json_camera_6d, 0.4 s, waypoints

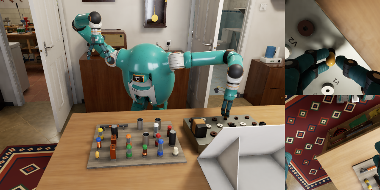R -273 -228 1211, 0 91 41, 94 14 -31, 126, tips 0 -75 146, 12 74 147, -12 74 147. L 452 97 1043, 0 91 42, 62 -33 71, 9, tips 0 13 146, 12 -13 147, -12 -12 147. Base. Camera 610, 0 -91 -41
{"right": {"position": [-0.273, -0.228, 1.211], "rotation": [0.339, -0.389, 0.856, 0.941, 0.141, -0.308], "gripper": 0.126, "thumb": [0.000, -0.075, 0.146], "index": [0.012, 0.074, 0.147], "middle": [-0.012, 0.074, 0.147]}, "left": {"position": [0.452, 0.097, 1.043], "rotation": [-0.787, -0.257, 0.561, 0.617, -0.329, 0.715], "gripper": 0.009, "thumb": [0.000, 0.013, 0.146], "index": [0.012, -0.013, 0.147], "middle": [-0.012, -0.012, 0.147]}, "base": [0.000, 0.000, 0.000]}

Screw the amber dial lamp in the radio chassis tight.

{"right": {"position": [-0.273, -0.228, 1.211], "rotation": [0.339, -0.389, 0.856, 0.941, 0.141, -0.308], "gripper": 0.126, "thumb": [0.000, -0.075, 0.146], "index": [0.012, 0.074, 0.147], "middle": [-0.012, 0.074, 0.147]}, "left": {"position": [0.452, 0.098, 1.043], "rotation": [-0.687, -0.302, 0.661, 0.727, -0.288, 0.624], "gripper": 0.000, "thumb": [0.000, 0.009, 0.145], "index": [0.012, -0.009, 0.146], "middle": [-0.012, -0.006, 0.146]}, "base": [0.000, 0.000, 0.000]}
